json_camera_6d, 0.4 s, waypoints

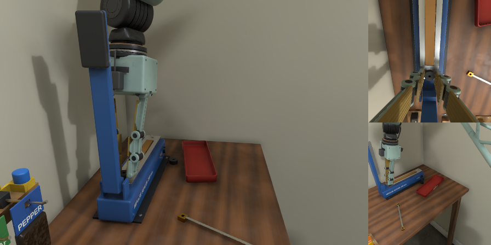R -136 96 638, -4 99 10, 97 7 -25, 26. Camera 400, 1 -95 -32
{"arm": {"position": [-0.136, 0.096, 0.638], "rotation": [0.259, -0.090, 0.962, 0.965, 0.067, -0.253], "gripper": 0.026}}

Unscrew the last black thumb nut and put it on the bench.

{"arm": {"position": [-0.139, 0.097, 0.638], "rotation": [-0.471, -0.067, 0.880, 0.877, -0.148, 0.458], "gripper": 0.019}}
